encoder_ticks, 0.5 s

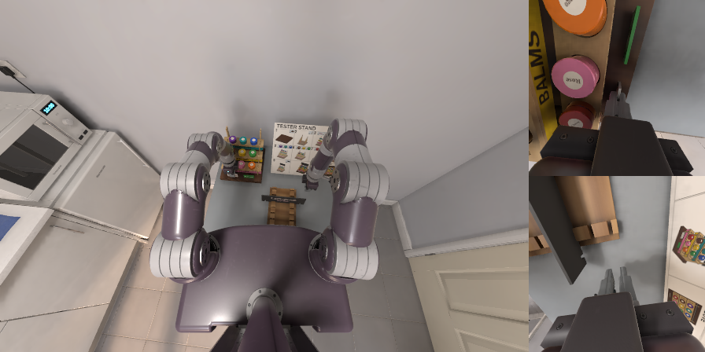R joints 7 53 33 85 1 8 -92, 426 -231 71, 1 0 -100, 99 -10 1, 13. L joints -1 67 32 51 0 31 -95, 525 183 48, -1 0 -100, -100 9 1, 3. Torso joints 862. Base. Head 0 60. Camera 11 0 921, 50 0 -87, 0 -100 0
2125,2651,2424,3016,2063,2142,998,13,2040,2810,2411,2627,2048,2395,971,3,862,0,0,2048,2049,2730

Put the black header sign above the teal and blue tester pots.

2125,2653,2415,3024,2063,2141,997,13,2040,2774,2478,2587,2048,2400,971,18,861,0,0,2048,2048,2730
